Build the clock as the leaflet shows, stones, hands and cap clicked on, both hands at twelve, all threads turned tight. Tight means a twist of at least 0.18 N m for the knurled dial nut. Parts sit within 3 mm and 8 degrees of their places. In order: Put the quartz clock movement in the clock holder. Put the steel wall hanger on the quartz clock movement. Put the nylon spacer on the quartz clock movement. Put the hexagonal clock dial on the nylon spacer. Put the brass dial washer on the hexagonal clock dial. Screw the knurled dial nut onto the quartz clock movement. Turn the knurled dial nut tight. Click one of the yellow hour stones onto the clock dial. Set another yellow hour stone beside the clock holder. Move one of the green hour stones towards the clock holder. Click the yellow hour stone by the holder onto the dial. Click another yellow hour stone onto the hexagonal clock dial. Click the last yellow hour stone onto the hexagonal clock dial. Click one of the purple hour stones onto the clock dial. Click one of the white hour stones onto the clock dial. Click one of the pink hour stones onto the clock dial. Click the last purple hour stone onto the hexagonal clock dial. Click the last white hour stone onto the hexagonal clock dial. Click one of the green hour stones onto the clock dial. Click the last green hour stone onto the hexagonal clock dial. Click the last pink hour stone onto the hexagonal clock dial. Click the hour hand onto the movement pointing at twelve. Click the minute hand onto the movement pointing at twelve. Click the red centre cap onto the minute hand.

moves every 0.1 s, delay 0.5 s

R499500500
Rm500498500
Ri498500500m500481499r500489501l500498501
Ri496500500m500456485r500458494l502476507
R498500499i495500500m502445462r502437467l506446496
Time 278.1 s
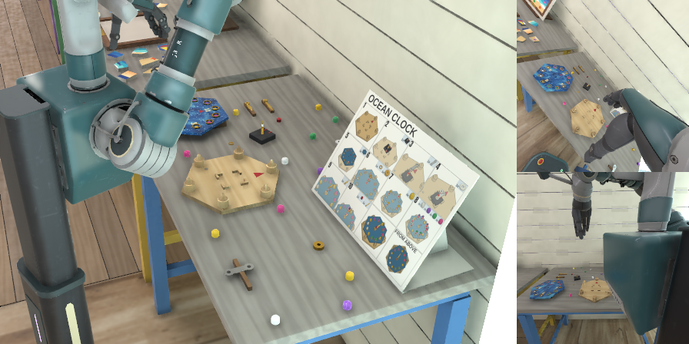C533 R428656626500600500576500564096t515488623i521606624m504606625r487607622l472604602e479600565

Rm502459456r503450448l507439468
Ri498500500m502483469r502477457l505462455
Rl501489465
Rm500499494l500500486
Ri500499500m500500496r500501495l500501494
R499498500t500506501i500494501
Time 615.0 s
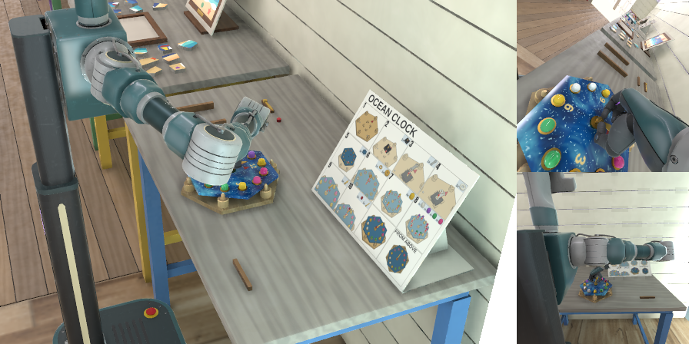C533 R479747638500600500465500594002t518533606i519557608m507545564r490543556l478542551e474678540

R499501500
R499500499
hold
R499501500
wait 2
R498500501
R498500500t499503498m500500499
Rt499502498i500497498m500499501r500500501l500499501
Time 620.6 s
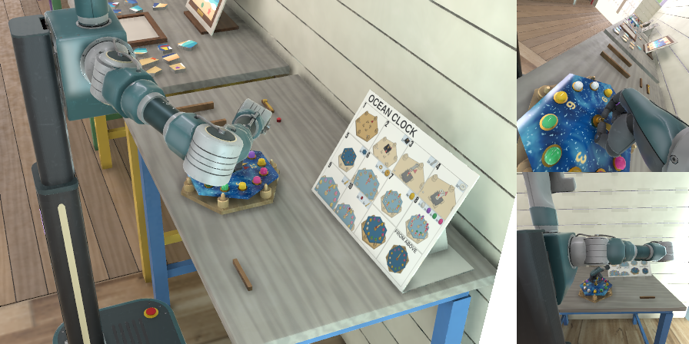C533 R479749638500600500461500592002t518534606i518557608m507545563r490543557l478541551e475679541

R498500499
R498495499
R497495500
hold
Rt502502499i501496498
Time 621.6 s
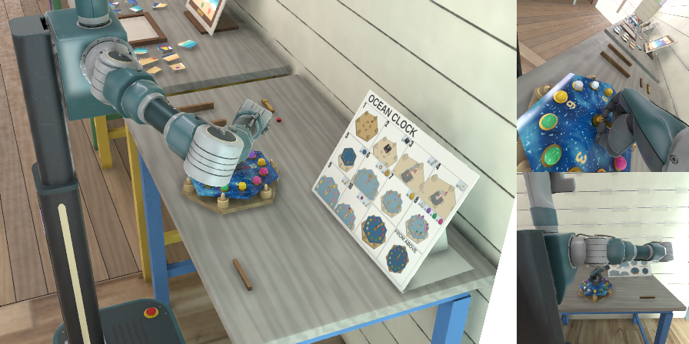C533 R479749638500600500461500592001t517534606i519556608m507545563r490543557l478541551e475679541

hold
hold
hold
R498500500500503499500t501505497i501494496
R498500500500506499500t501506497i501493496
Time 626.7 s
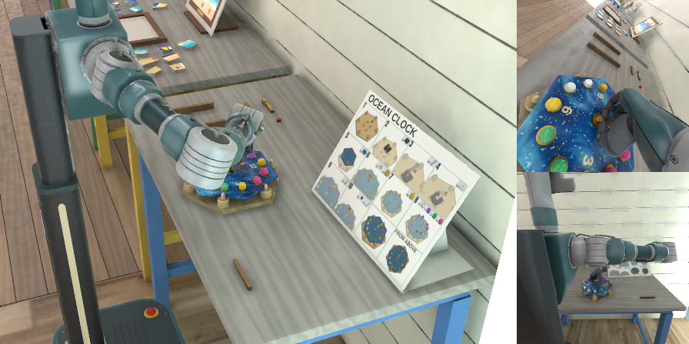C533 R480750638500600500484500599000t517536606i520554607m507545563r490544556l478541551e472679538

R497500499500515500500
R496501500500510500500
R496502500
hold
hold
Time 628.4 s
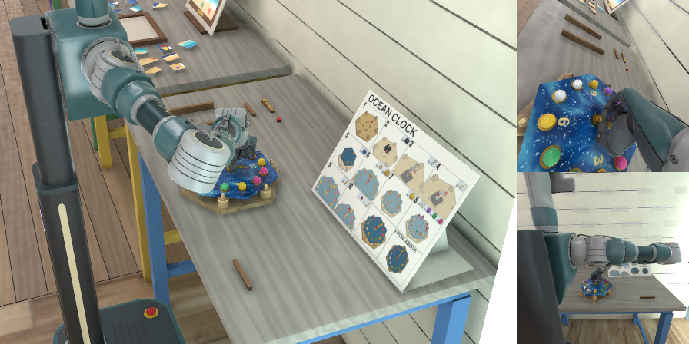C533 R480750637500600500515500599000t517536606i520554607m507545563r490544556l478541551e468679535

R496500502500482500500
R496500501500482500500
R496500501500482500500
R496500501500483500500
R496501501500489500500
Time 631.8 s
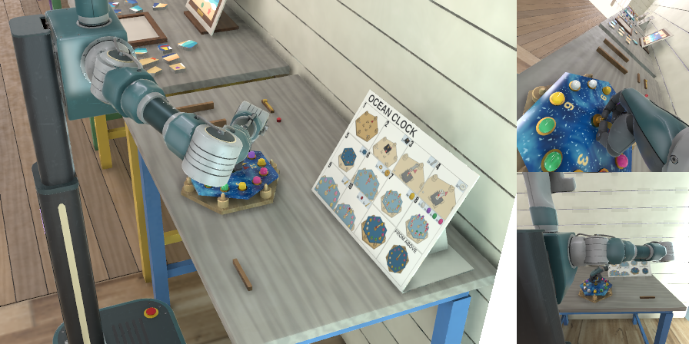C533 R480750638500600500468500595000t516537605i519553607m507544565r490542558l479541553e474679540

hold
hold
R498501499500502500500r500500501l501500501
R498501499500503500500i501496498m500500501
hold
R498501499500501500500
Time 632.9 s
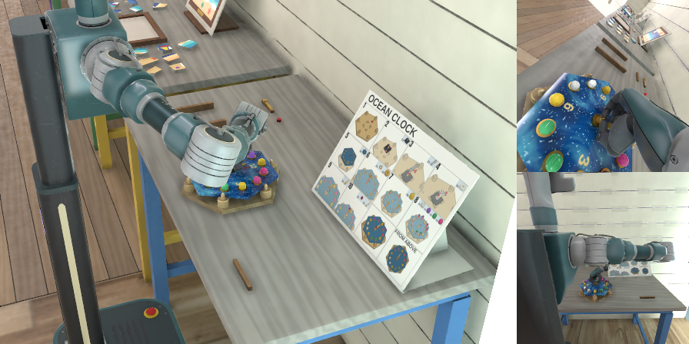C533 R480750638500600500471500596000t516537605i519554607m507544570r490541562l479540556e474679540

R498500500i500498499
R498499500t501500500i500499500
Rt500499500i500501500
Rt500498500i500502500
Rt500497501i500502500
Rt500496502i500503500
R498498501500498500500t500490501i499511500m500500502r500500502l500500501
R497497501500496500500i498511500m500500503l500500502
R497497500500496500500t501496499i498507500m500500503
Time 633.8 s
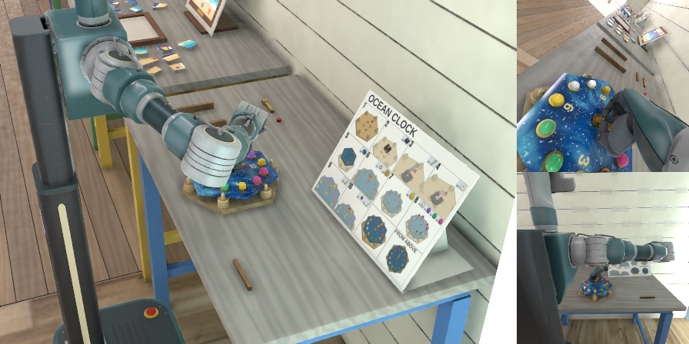C533 R480750638500600500471500596000t516536605i519555607m507544570r490541562l479540556e474679540

R497498499t501500500m500500502r500500502l500500502
Rm500500502
Rr500499501l500499501
R499499501r500499501l500499501
hold
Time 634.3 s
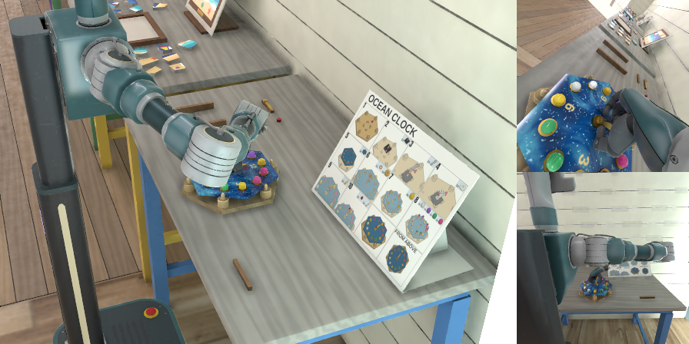C533 R479749638500600500467500594014t516526606i517567607m507544572r490541564l479540558e474679540

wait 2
Rt501505500i501496500
R499500501500501499500
Ri500496501
R498500501500500500500t500502500i500496501
Ri500495500
R498500501500499500500t500497500i501495500
Ri501495500
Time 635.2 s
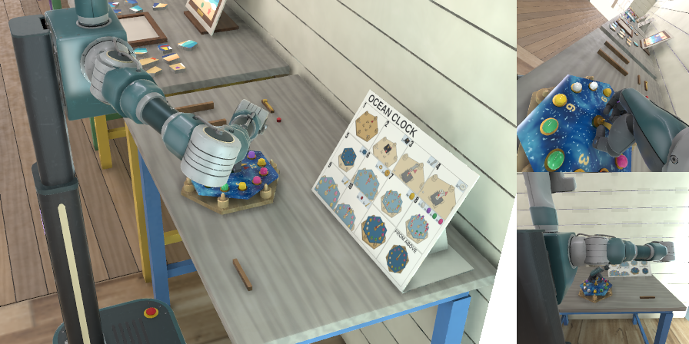C533 R479749638500600500467500594010t517529606i518565607m507544574r490540566l478539560e474679539

Ri501495500
R499499500i501495500
R499499500500501500500t500502500i500499499
R499499500500504500500t500504498i500497497m500500498r500500499l500500499
R499500500500506500500t500506498i500495496m500500497r500500497l501500497
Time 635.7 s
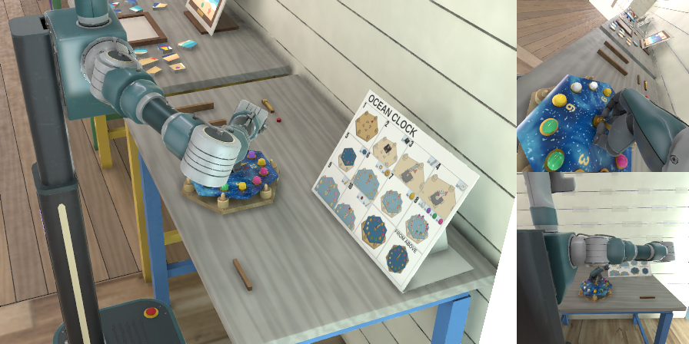C533 R479749638500600500467500594005t518531606i518558608m507544574r490540566l478539560e474679540

R499502500500505500500t500503499i500497498m500500497
R499503500t500504498i501494497m500500497r500500497l501501497
Rm500500497r500500497l501501497
R498503501m500500497
Rm500500497r499500497l500500498
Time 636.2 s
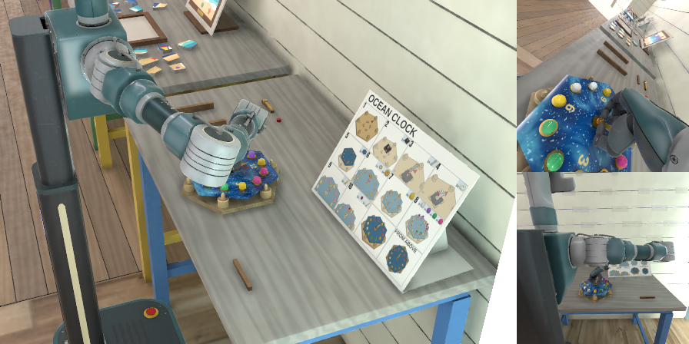C533 R479748638500600500470500595003t518531606i519555608m507544573r490540565l478539559e473679539

Rm500500497l500500498
Rm500500497r500501497l500500498
hold
Rm500500497r500501498l500501499
hold
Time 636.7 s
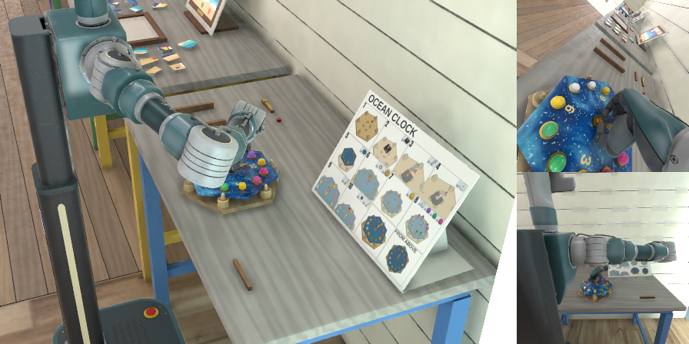C533 R479749638500600500473500596002t518533606i518557608m507544568r491540560l480540554e473679539

hold
R498505501500498500500m500501499r500501499l500501499
R498507501500496500500
R498509501
R498511501
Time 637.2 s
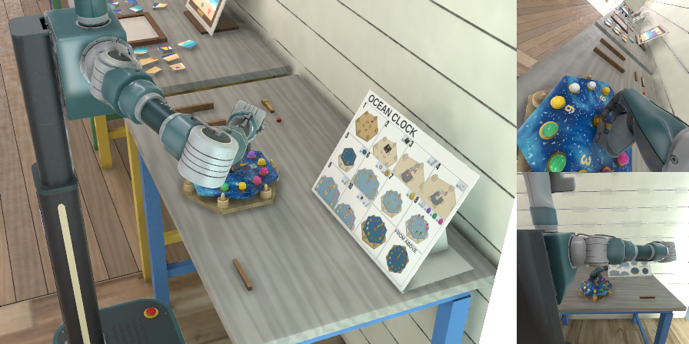C533 R479749638500600500473500596002t518533606i518557608m507544563r490541557l479541552e473679539

hold
hold
hold
hold
hold
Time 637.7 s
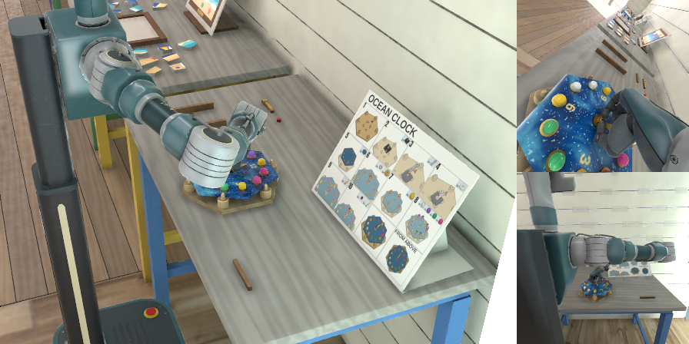C533 R479749638500600501470499595002t518534605i518557608m507545562r490542556l478542551e473679539

R498503500
R498501500
R498500501t501503498i501495499r499501500
hold
R497500501
R497499501
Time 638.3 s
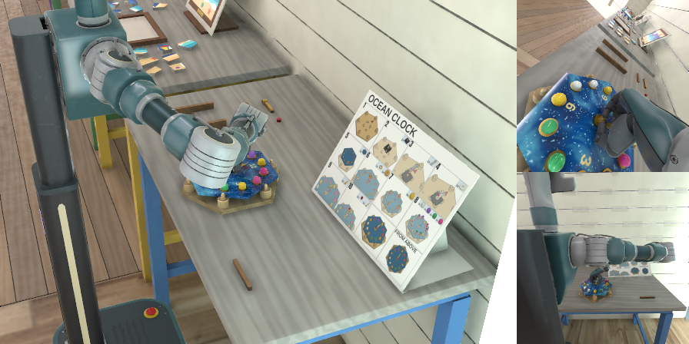C533 R479750638500600501470499595001t517534606i519556606m507545562r490542556l478542551e474679539

hold
hold
hold
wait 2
R498499500t501506496i501492497
hold
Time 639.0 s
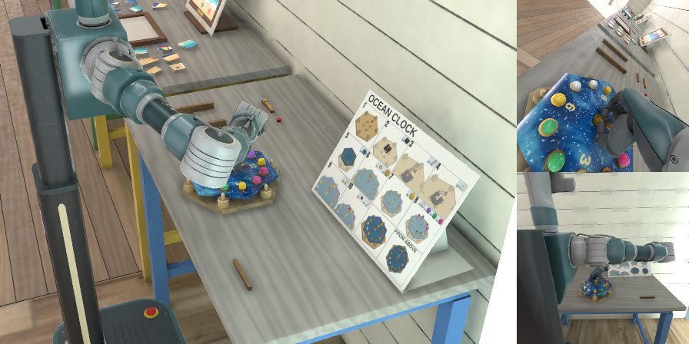C533 R479750638500600500470500595001t518534606i519556608m507545562r490543556l478542551e473679539

R498498501500496500500i501492496
R497498501500493500500t501507495e504497503
R497498501500491500500
R497498501499492499500
R497498501499494500500
R497498501500497500500
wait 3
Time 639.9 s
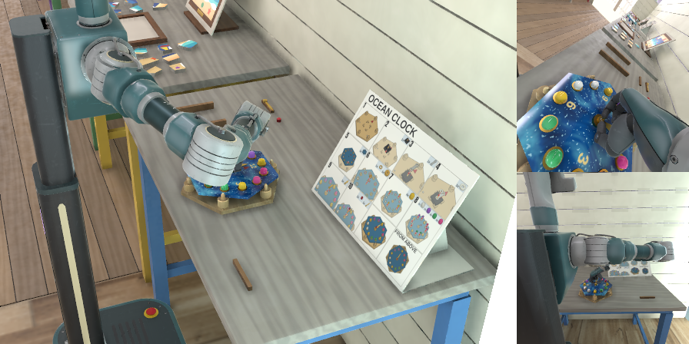C533 R479750638500600501462499592001t518534606i519555608m507545562r490543556l478542551e475679541

R497499501499495500500
R497499501499490500500
R497499501500487500500
R497499501500488500500
R497499501500492500500
hold
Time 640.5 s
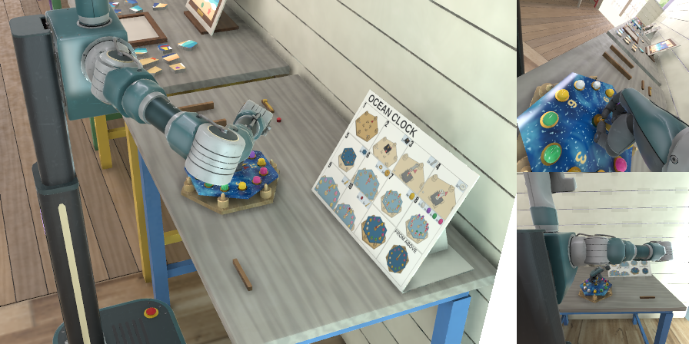C533 R479750638500600500457500590001t519534606i519555608m507545562r490543556l478542551e476679541

hold
hold
hold
Rt500504498i501496499
Rt500500501i500499500
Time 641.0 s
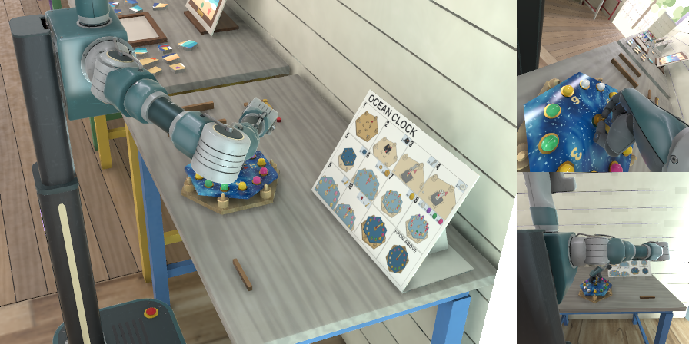C533 R479750638500600500444499583001t519534606i519556608m507545562r490543556l478542551e478680544

Rt500499500i500501500
Rt500498500i500501499
Rt500498500i500502499
Rt500497500i500502499
Rt499492500i499510500m500499504r500499502l500499503
Rt498490499i499510500m500499506r500498506
Rt498495500m499500507r500499505l501498506
Rt499501500m499500506
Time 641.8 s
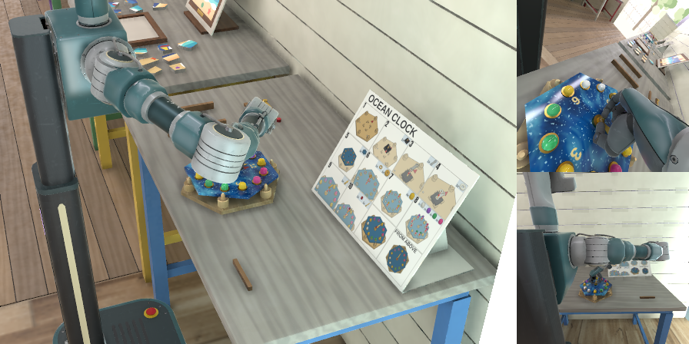C533 R479750638500600500443500582005t519531607i518558608m507545562r490543556l478542551e478680544

Rm500500505r500500502l500500503
Rm500500504r500500502l500500502
Rr500500502l500500502
R499498500m500500501r500500502
R501498501500502500500
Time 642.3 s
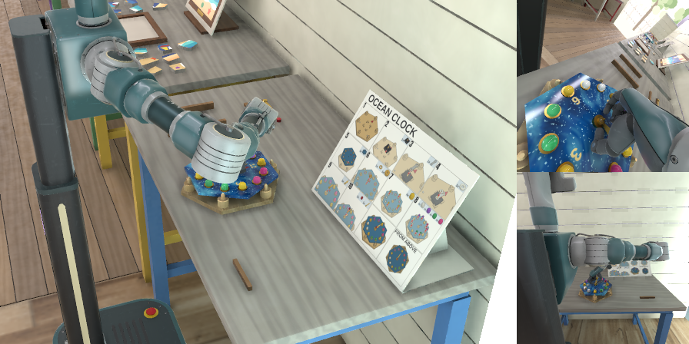C533 R479750638500600500443500582018t518523607i517568608m506544570r490541562l479540556e478680544

R505499502500506500500r500499501
R510500504500511499500r500499501
R513500504500514499500
R512501505500514500500r500500501
R508504504500510500500
R504505503500506500500
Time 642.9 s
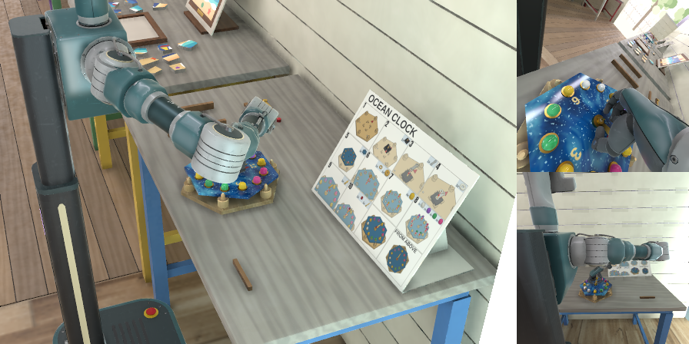C533 R479749638500600500445499583016t518525607i517569608m506544574r490541565l478540559e478680544

R501505502
R498503503
R497501504
R497499505
R497499505
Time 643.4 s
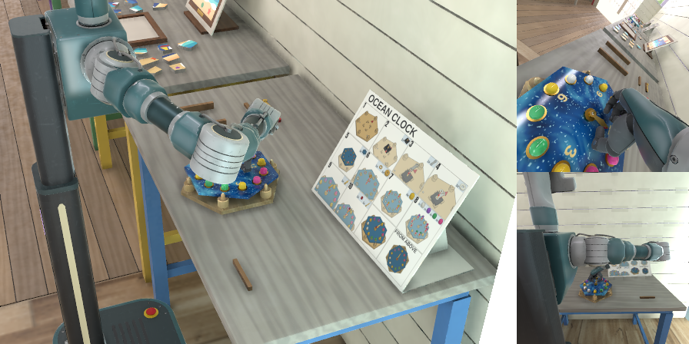C533 R485750640500600500462500593016t518525607i517569608m506544574r490540566l478540559e478680543

R497499504
hold
R498500501
R499500498t500501499
R500500497t499501499
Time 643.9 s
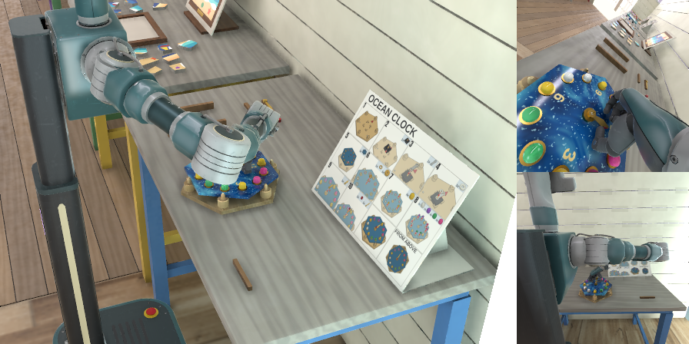C533 R485751642500600500464500593016t517525607i517569608m506544574r490540566l478540559e479681544

hold
hold
hold
hold
Rt501500500
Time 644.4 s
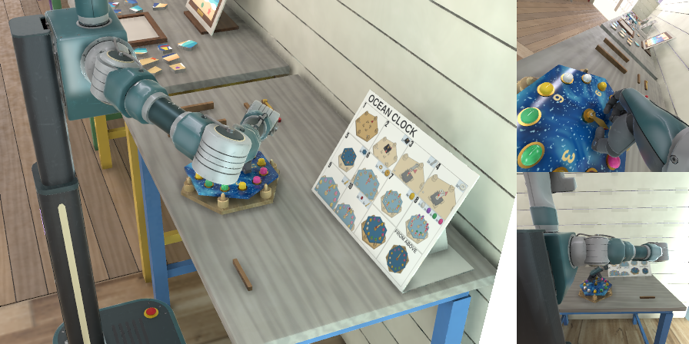C533 R485751641500600500463500593016t517525606i517569608m506544574r490540566l478540559e478681544

hold
hold
R498499502
R497499504
R497499506
R497500506
Rt500501500
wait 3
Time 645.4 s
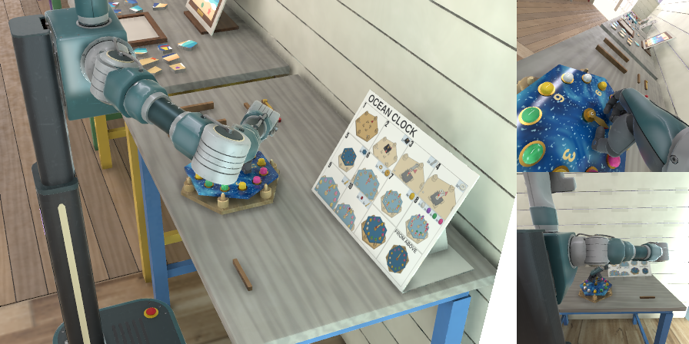C533 R484751642500600500463500593017t517525606i517569608m506544574r490540566l478540559e479681545

hold
R497499503t499503499
R496499504
hold
Rt500504498
hold
Rt501505498
Rt501505498
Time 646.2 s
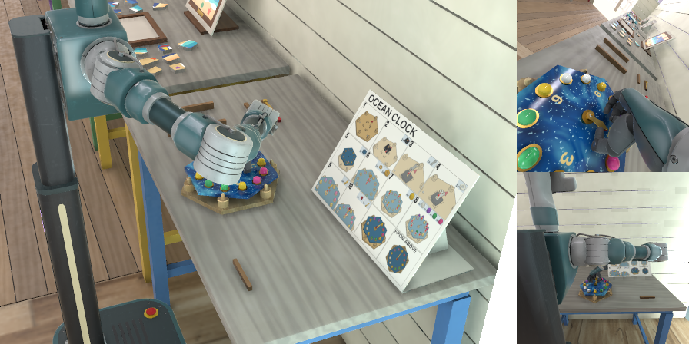C533 R484751643500600500463500593018t516523607i517569608m506544574r490540566l478540559e479681545

Rt501506498
hold
hold
R498500500t501507497
R499500497
R500499495t501507497
R501499495t501506498
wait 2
Rt501501500
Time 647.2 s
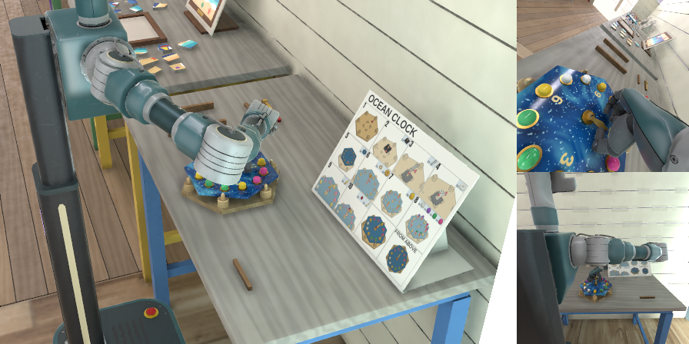C533 R484752642500600500463499593016t517525606i517569608m506544574r490540566l478540559e479681545

Rt501500501
Rt501499501
Rt500499501
Rt500498501
hold
R499500500t500498501
R499500499t499498500
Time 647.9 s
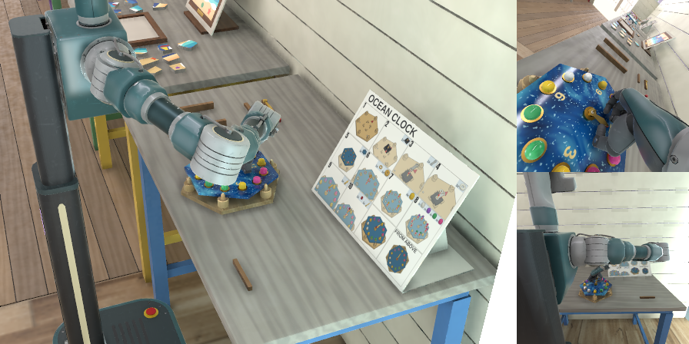C533 R485751641500600500463500593013t518528606i517569608m506544574r490540566l478540559e478681544

R500500497
R500499497
R500498498
R499494500e500495500
R498488502
R498483503
R498480503
R499483503
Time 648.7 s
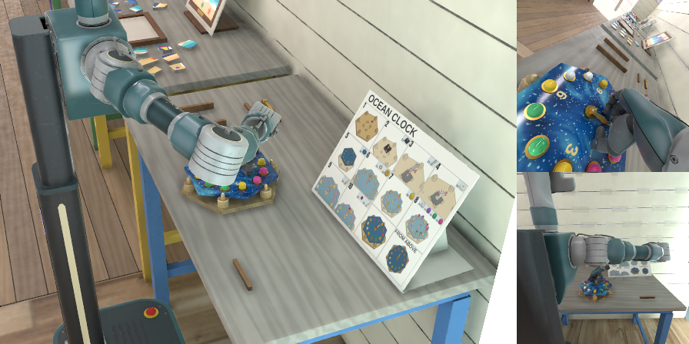C533 R485751640500600500463500593016t517525606i517569608m506544574r490540566l478540559e477680543

R498491502
hold
hold
hold
hold
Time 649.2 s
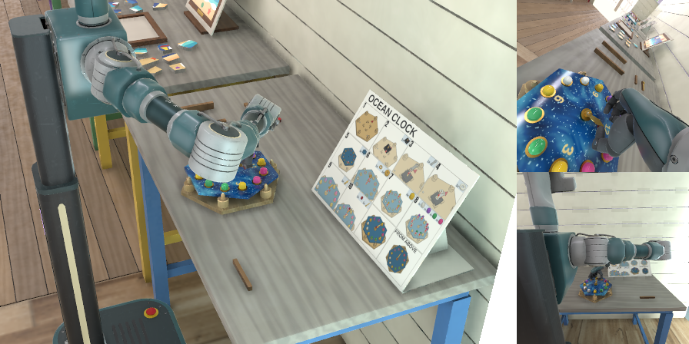C533 R485744640500600500463500593016t517525606i517569608m506544574r490540566l478540559e477677542

R500494510500504500500
R502489522500509500500
R504491536500514500500
R505498544500517500500
R506503549500519499500e528503535
R506503550500520499500e527505538
R506503550500521499500
